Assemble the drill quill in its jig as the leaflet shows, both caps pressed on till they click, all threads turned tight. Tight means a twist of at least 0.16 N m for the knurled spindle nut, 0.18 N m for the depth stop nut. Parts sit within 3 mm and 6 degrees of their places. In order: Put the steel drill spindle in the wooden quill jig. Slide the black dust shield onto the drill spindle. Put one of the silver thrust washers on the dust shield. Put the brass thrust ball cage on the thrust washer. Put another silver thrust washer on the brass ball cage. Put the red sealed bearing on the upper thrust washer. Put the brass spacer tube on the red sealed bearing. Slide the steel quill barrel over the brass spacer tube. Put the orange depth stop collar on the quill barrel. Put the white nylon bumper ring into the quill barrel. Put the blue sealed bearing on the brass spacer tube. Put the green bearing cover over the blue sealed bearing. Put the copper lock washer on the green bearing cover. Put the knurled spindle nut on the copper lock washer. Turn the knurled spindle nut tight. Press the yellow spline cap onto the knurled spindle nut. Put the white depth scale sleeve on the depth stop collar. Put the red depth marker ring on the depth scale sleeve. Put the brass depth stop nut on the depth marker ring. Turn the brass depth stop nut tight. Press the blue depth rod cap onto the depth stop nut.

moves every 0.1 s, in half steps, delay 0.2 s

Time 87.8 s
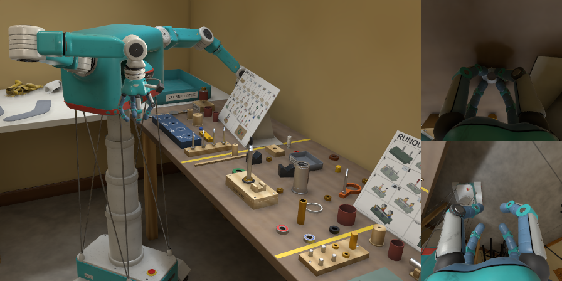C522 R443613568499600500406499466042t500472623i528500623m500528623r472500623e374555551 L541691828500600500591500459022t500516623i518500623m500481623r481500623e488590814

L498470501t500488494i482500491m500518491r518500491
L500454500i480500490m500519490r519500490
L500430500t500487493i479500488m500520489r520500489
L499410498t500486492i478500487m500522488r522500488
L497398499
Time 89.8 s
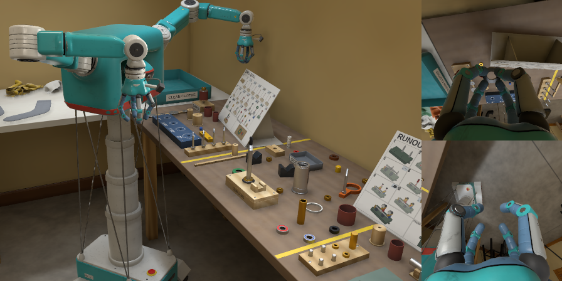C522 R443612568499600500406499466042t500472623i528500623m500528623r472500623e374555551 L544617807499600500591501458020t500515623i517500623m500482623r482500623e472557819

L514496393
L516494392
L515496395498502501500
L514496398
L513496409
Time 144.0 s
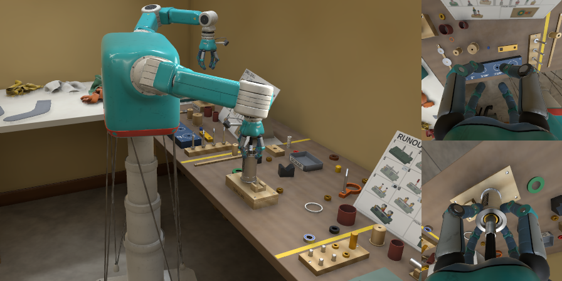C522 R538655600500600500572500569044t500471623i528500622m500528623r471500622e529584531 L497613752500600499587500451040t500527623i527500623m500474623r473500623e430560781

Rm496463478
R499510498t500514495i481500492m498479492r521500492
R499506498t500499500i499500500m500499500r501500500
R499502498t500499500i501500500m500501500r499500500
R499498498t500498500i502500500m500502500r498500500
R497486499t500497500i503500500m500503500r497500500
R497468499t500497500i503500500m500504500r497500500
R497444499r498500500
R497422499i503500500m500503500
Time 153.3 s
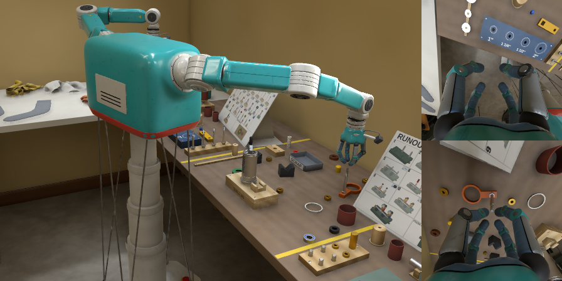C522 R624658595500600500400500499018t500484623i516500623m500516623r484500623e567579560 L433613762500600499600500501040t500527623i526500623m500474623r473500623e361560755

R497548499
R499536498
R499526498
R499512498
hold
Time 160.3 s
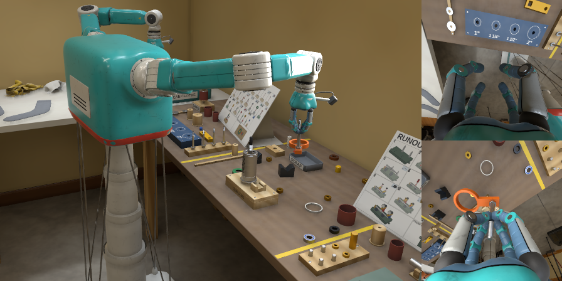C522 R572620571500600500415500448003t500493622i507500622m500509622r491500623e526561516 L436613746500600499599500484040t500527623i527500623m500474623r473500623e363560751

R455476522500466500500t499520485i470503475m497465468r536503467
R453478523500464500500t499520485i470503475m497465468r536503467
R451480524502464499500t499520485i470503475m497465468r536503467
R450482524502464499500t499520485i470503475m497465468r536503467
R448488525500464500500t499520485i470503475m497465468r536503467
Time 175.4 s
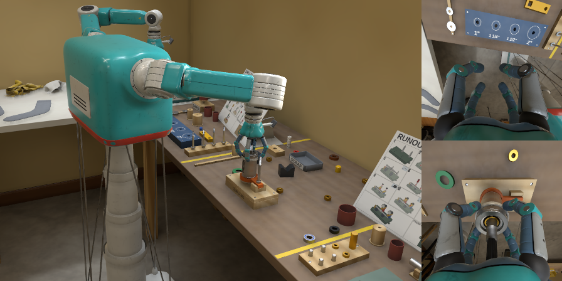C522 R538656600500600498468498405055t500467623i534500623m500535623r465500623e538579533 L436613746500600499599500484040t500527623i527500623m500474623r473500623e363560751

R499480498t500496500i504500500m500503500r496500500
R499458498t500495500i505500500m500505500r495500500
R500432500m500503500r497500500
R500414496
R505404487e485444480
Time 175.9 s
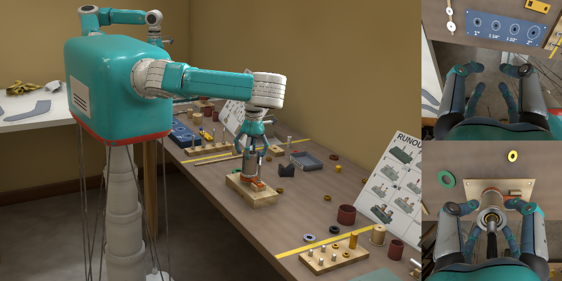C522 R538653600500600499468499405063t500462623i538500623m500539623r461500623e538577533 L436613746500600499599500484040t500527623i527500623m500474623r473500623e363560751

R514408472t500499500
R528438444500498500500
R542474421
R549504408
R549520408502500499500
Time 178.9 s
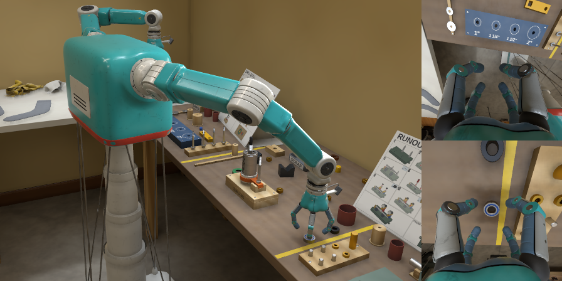C522 R578682525500600500471500404063t500462623i538500623m500538623r462500623e525580512 L436613746500600499599500484040t500527623i527500623m500474623r473500623e363560751

R500526500t500506499i492500499m500492499r508500499
R498516501t500502500i498500500m500498500r502500500
R500506500t500505499i493500499m500493499r507500499
Rt500499501i502500501m500502501r498500501
Rt500498500i503500501
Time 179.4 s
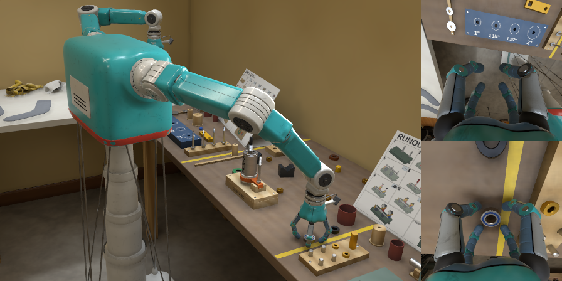C522 R578689525500600500471500404051t500468623i532500623m500532622r468500623e527586514 L436613746500600499599500484040t500527623i526500623m500474623r473500623e363560751

Rm500503501
Rt500505500i498500501m500498501r503500501
R498500501t500505500i496500500m500496500r504500500
R498496501t500505500r505500500
R500496500t500505500i495500500m500495500r506500500
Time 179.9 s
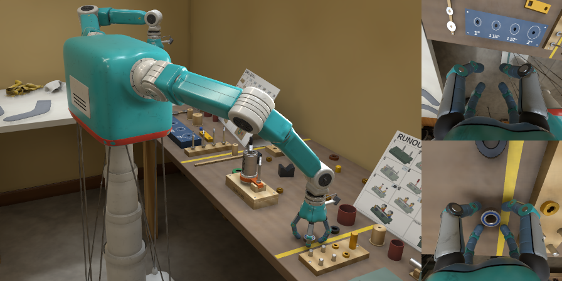C522 R578689525500600500471500404049t500469623i531500623m500532623r468500623e527587514 L436613746500600499599500484040t500527623i527500623m500474623r473500623e363560751

R500494500t500505500i495500500m500496500r505500500
Rt500505500i495500500m500496500r505500500
Rt500505500i495500500m500496500r505500500
Rt500505500i495500500m500496500r505500500
Rt500505500i495500500m500496500r505500500
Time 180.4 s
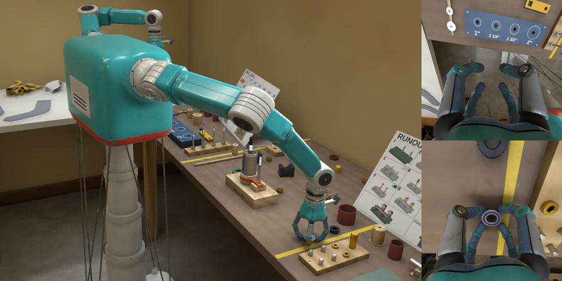C522 R578689525500600500471500404037t500476623i525500623m500526623r475500623e527586514 L436613746500600499599500484040t500527623i527500623m500474623r473500623e363560751

Rt500499500i500500499m500496501r501500500
Rt500505498i492500497m500493498r508500497
Rt500511495i485500493m500486494r516500493
Rt500516493i479500490m500481490r521500489
Rt500514493
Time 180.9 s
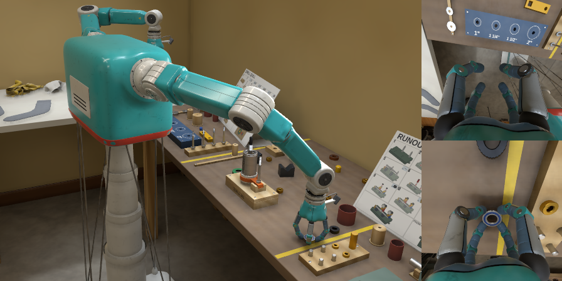C522 R578689525500600500471500404030t500479623i522500623m500523624r478500624e527586514 L436613746500600499599500484040t500527623i527500623m500474623r473500623e363560751

R499494498
R499478498
R500454500
R498424501
R496404502
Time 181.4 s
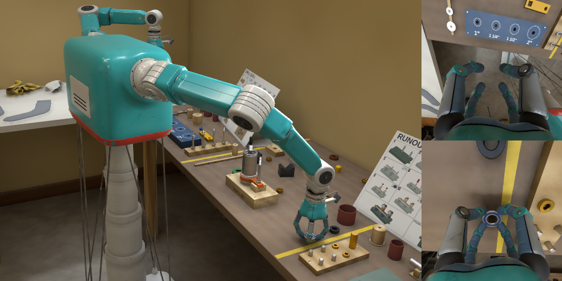C522 R578686525500600500471500404028t500480623i521500623m500522623r479500623e526585513 L436613746500600499599500484040t500527623i526500623m500474623r473500623e363560751

R490392513
R482392530500500500500
R473402549
R463416564500502500500
R456434578
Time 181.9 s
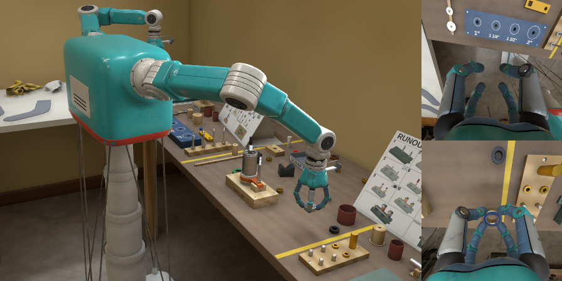C522 R575661529501600500471501404028t500480623i521500623m500522623r479500623e520569507 L436613746500600499599500484040t500527623i527500623m500474623r473500623e363560751

R451446587
R448452591
R449454592501502502500
R449454592
R449454592
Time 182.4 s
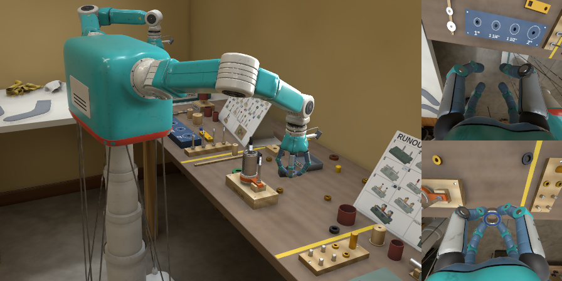C522 R565646549501600500470501405028t500480623i521500623m500522623r479500623e516562505 L436613746500600499599500484040t500527623i527500623m500474623r473500623e363560751

R448454591500502500500e527498525
R448456591
R449458592
R449460592
R453464586501502502500
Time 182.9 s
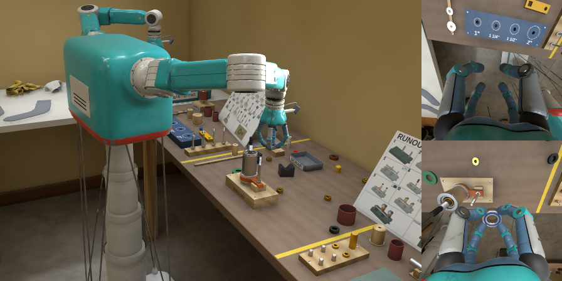C522 R550634577501600500468501405028t500480623i521500623m500522623r479500623e522562511 L436613746500600499599500484040t500527623i527500623m500474623r473500623e363560751

R457470576
R465478559
R473484543e521498539
R483490525
R492494512500500500500
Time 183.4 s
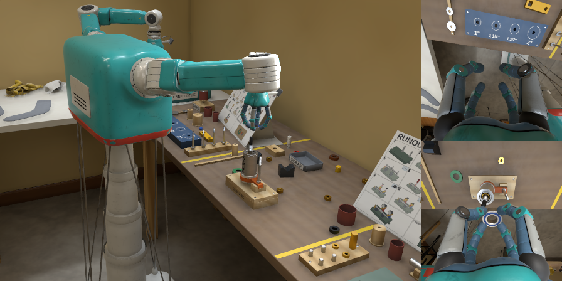C522 R539627597501600501468501405028t500480623i521500623m500522623r479500623e532564524 L436613746500600499599500484040t500527623i526500623m500474623r473500623e363560751

R497496503
R498496501
Ri481499491r519499491
hold
hold
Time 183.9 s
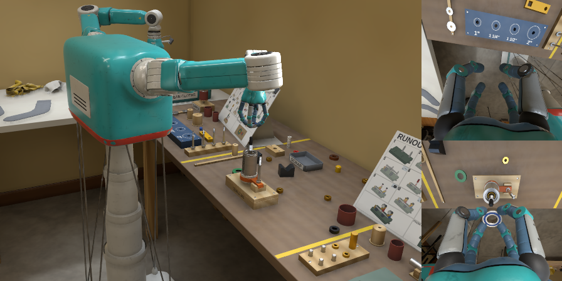C522 R537626600500600501468501405028t500480623i521500623m500522623r479500623e534564528 L436613746500600499599500484040t500527623i527500623m500474623r473500623e363560751

R501516502i481499491r519499490
R500534504i481499491r519499490
R499538503498500501500i481499491r519499490
R499534503i481499491r519499491
R498532501i481499491r519499491
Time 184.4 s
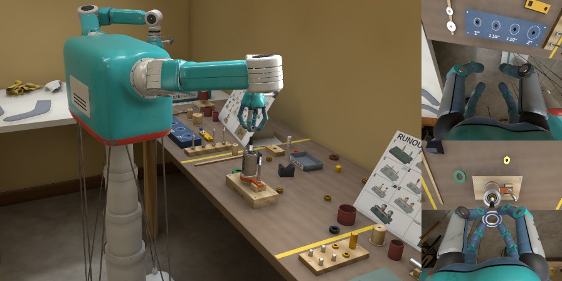C522 R538631600500600500468500405028t500480623i521500623m500522623r479500623e535566529 L436613746500600499599500484040t500527623i527500623m500474623r473500623e363560751

R498530501i481499491r519499491
R498528501i481499491m501481490r519499490
R497528499i481499491m501481490r519499490
R499528498i481499491m501481490r519499490
R499528498i481499491m501482491r519499491
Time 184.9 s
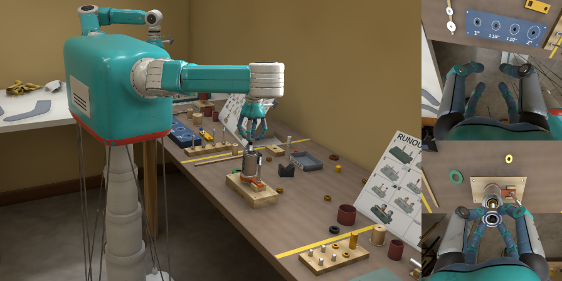C522 R538640601500600500468500405028t500480623i521500623m500522623r479500623e536570531 L436613746500600499599500484040t500527623i527500623m500474623r473500623e363560751

R500526500i481498491m501482491r519498491
R498524501i481498491m501482491r519498491
R497522499i481498491m501482491r519498491
R499518498i481498491m501481491r519498491
R499514498i481498491m501481491r519498491
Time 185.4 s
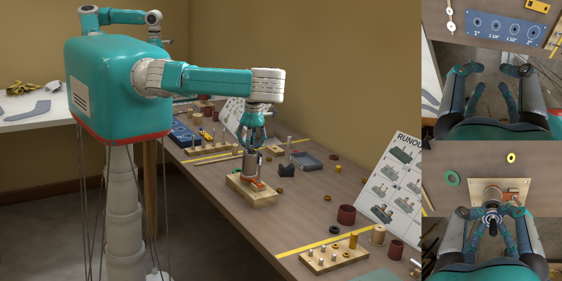C522 R538647601500600500468500405028t500480623i521500623m500522622r479500623e537574532 L436613746500600499599500484040t500527623i526500623m500474623r473500623e363560751

R498512501i481498491m501481491r519498491
R498510501i481498491m501481491r519498491
R500510500i481498491m501481490r519498491
R499512498i481498491m501481490r519498491
Ri481498491m501481490r519498491
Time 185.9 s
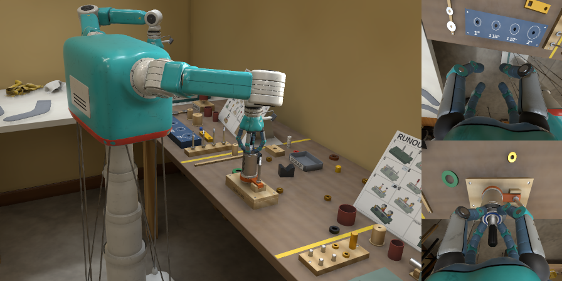C522 R538651601500600500468500405028t500480623i521500623m500522622r480500623e538576532 L436612746500600499599500484040t500527623i527500623m500474623r473500623e363560751

Ri481498492m501481491r519498492
Ri481498492m501481491r519498492
Rt500510496i486499494m501486494r514499494
R500508500t500503498i495499498m500495498r505499498
R500504500t500499500i501500500m500501500r499500500
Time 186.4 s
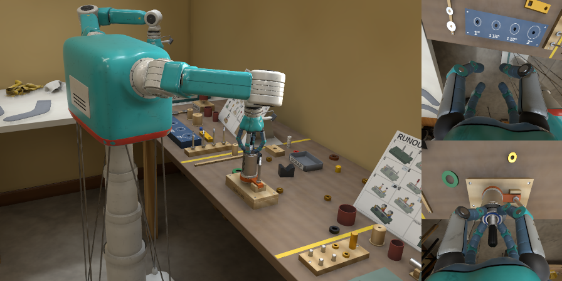C522 R538651601501600500468500405028t500480623i521500623m500522622r480500623e538576532 L436613746500600499599500484040t500527623i527500623m500474623r473500623e363560751

R499502498t500498500i502500500m500502500r498500500
R497496499t500497500i503500500m500503500r497500500
R497482499t500496500i504500500m500504500r496500500
R500464500t500486500i513500500m500512500r488500500
R500440500t500486501i514500501m500512501r487500501e495464493
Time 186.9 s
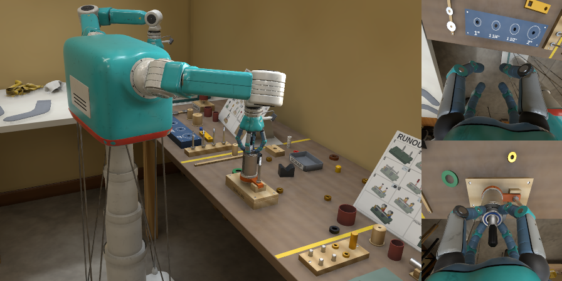C522 R538650601500600500468500405034t500477623i524500623m500525622r477500623e538576532 L436613746500600499599500484040t500527623i527500623m500474623r473500623e363560751

R502422504t500490500i510500500
R507420525t500496500
R515430548500502500500i501500500
R522454569
R526476580
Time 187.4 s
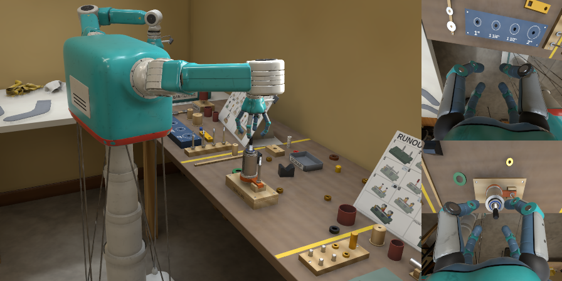C522 R538635603500600500468500405060t500463623i537500623m500537623r464500623e537569532 L436612746500600499599500484040t500527623i526500623m500474623r473500623e363560751

R522490575
R519494564
R514494546
R510494533
R505496515500502500500
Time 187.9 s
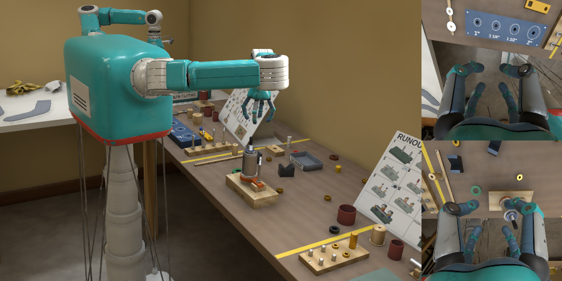C522 R545629623500600500467500406061t500463623i537500623m500537623r463500623e543570550 L436613746500600499599500484040t500527623i527500623m500474623r473500623e363560751

hold
R497498499
hold
hold
hold
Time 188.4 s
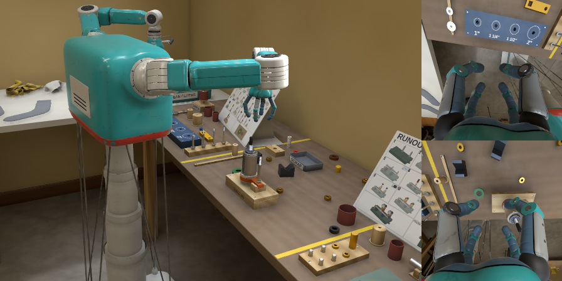C522 R546628626500600500466500406061t500463623i537500623m500537623r463500623e543570555 L436613746500600499599500484040t500527623i527500623m500474623r473500623e363560751

B496500498
B483500491
B469500482
B460500478
R492494492 B460500477
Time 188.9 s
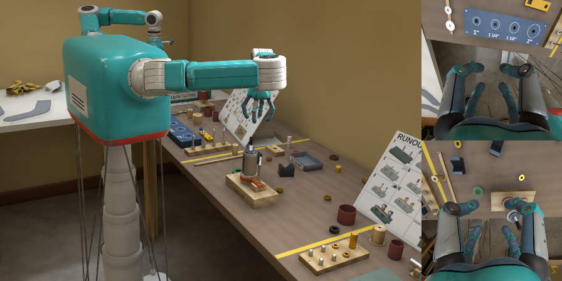C522 R543629623500600499464499407061t500463623i537500623m500537623r463500623e540570552 L435613744499600499598500482040t500527623i527500623m500474623r473500623e362560749

B470499479
R506502504 B485499486
hold
hold
R498498501
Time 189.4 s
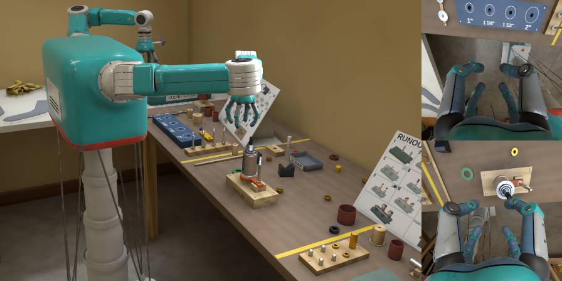C522 R530628607500600500460500409061t500463623i537500623m500537623r463500623e523570536 L428612734500600499597500477040t500527623i526500623m500474623r473500623e356560744

hold
hold
hold
hold
hold
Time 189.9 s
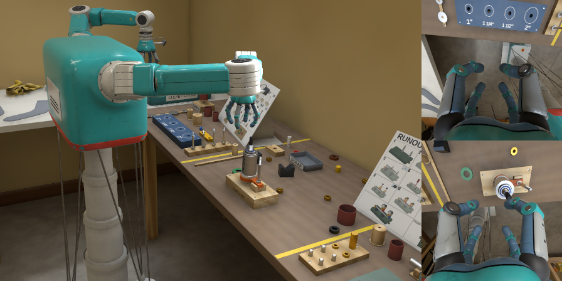C522 R530628607500600500459500409061t500463623i537500623m500537623r463500623e522570536 L429612734500600499597500477040t500527623i526500623m500474623r473500623e357560744

hold
R499510513 B500500500
R501526532
R501544552
R503554566
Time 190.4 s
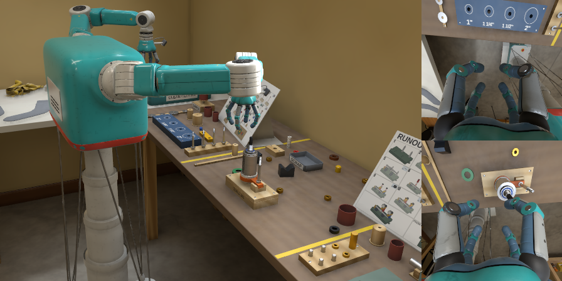C522 R530630609500600500459500409061t500463623i537500623m500537623r463500623e522571537 L429612734500600499597500477040t500527623i527500623m500474623r473500623e357560744

R503562577
R503568582
R502574580
R501578572
R501588548
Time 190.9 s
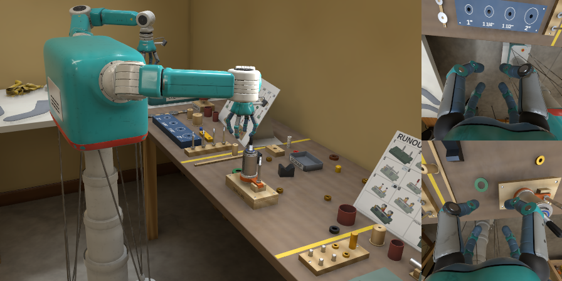C522 R531647628500600499459499409061t500463623i537500623m500537623r463500623e523581556 L429613734500600499597500477040t500527623i526500623m500474623r473500623e357560744

R501596522502502499500
R498592505
R498580501
R497562499
R497542499
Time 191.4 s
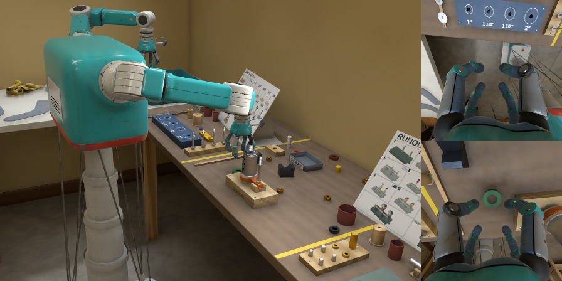C522 R532671637500600499459499409061t500463623i537500623m500537623r463500623e519595569 L429613734500600499597500477040t500527623i526500623m500474623r473500623e357560744

R499522498502500499500
R499510498
hold
hold
hold
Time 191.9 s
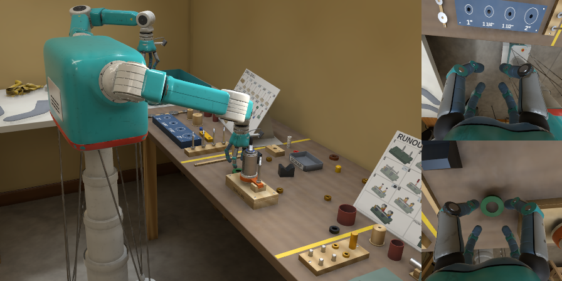C522 R532680637500600500459500409061t500463623i537500623m500537623r463500623e517602571 L429613734500600499597500477040t500527623i526500623m500474623r473500623e357560744

R501516497
R501532497
R501540497
R500536500
R498526501
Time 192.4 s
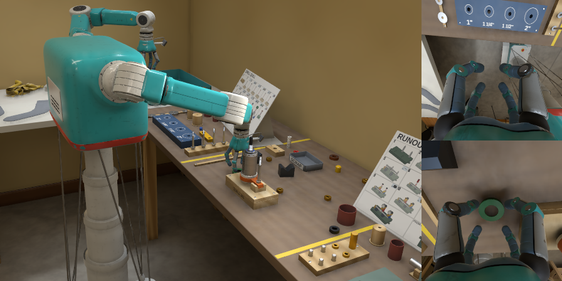C522 R532685636500600500459500409061t500463623i537500623m500537623r463500623e516604571 L429613734500600499597500477040t500527623i526500623m500474623r473500623e357560744

R498514501
R499506498
hold
hold
R499506498498500501500t500504500i496500500m500496500r505500499
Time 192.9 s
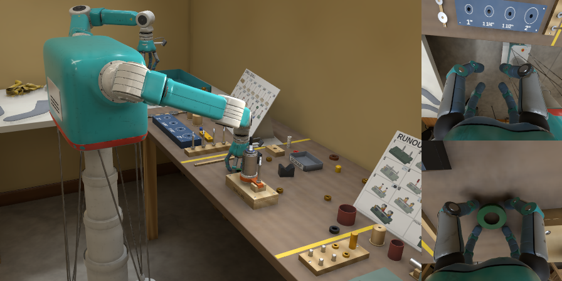C522 R532690637500600500459500409061t500463623i537500623m500538623r463500623e514607573 L429613734500600499597500477040t500527623i527500623m500474623r473500623e357560744

Rt500505500m500495500r506500500
Rt500505500r505500500
Rt500505500i496500500m500495500r505500500
Rt500505500i496500500m500495500r505500500
Rt500505500i496500500m500495500r505500500
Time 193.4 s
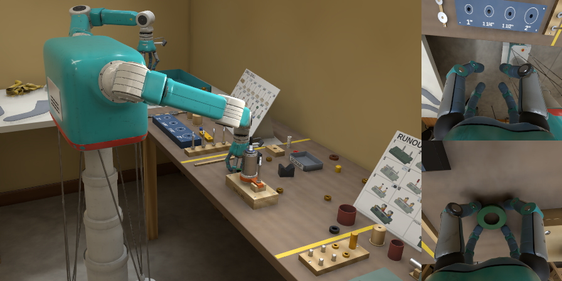C522 R532690637500600499459499409053t500468623i535500623m500534623r467500623e514607574 L429613734500600499597500477040t500527623i526500623m500474623r473500623e357560744

Rt500505500i501500500m500498500r505500500
Rt500500499m500499500r505500500
Rt500503499i496500500m500495499r504500499
Rt500507498i490500498m500489497r508500497
Rt500510497i485500497m500485496r512500496
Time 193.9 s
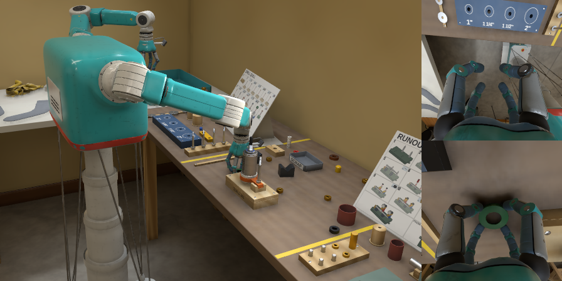C522 R532690637500600499459499409049t500471623i534500623m500533623r471500623e514607574 L429613734500600499597500477040t500527623i526500623m500474623r473500623e357560744

hold
Rt500508497i488500497
Rm500487497r510500497
R497504497
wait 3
R497500497
R497496497
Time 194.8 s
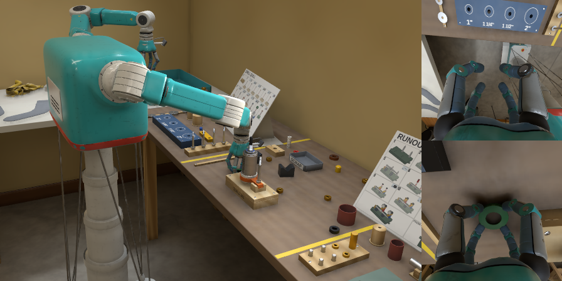C522 R533690637500600499459499409046t500472623i532500622m500531623r473500623e514607574 L429613734500600499597500477040t500527623i526500623m500474623r473500623e357560744

R497492497
R499484498500500500500
R500468500
R500454500
R499432498
R499412498
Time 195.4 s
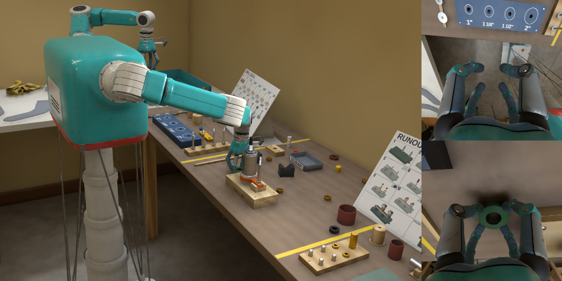C522 R532687636500600499459499409046t500472623i532500622m500531623r473500623e515605573 L429613734500600499597500477040t500527623i526500623m500474623r473500623e357560744

R499398498
R499394494
R501394487
R502396475498502501500
R504400463
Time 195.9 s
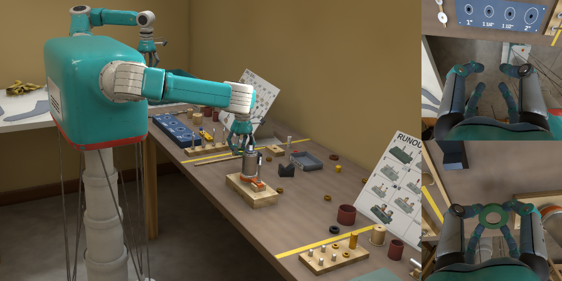C522 R532664636500600499459499409046t500472623i532500622m500531623r473500623e520593568 L429613734500600499597500477040t500527623i526500623m500474623r473500623e357560744

R506404454500502500500
R507410442
R510418432500502500500
R512442418m501487496r510501497
R513466409498502501500
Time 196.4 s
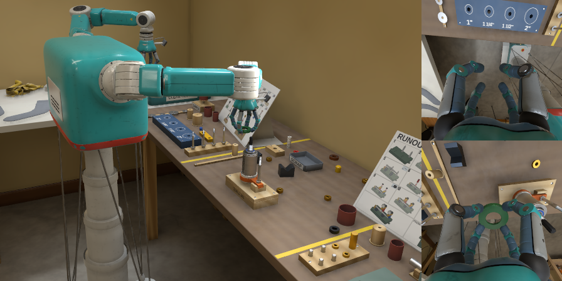C522 R534639626500600499457499410046t500472623i532500622m500531623r473500623e523578555 L429613734500600499597500477040t500527623i526500623m500474623r473500623e357560744

R512486414
R510498428
R506504449500502500500
R503508468
R502506484
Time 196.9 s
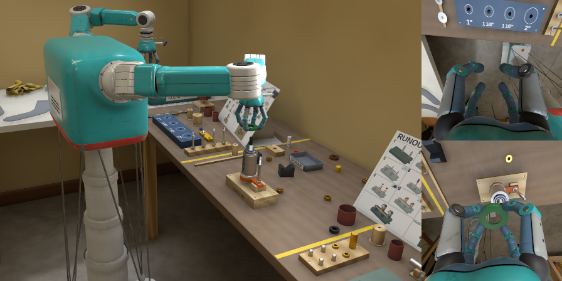C522 R537631604500600499456499410046t500472623i532500622m500531623r473500623e522573535 L429613734500600499597500477040t500527623i526500623m500474623r473500623e357560744

R500504496
hold
Rt500508498i488501497m501487496r510501497
Ri488501497m501487496r510501497
Ri488501497m501487496r510501497
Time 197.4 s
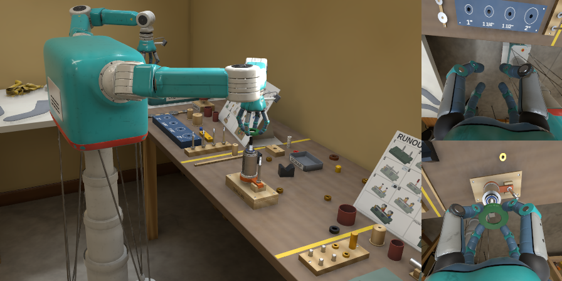C522 R538632600500600499455499411046t500472623i532500622m500531623r473500623e521573531 L429613734500600499597500477040t500527623i526500623m500474623r473500623e357560744

Ri488501497m501487496r510501497
Ri488501497m501487496r510501497
Ri488501497m501487496r510501497
Ri488501497m501487496r510501497
R497500499i488501497m501487496r510501497
R496512502i488501497m501487496r510501497
R497522503i488501497m501487496r510501497
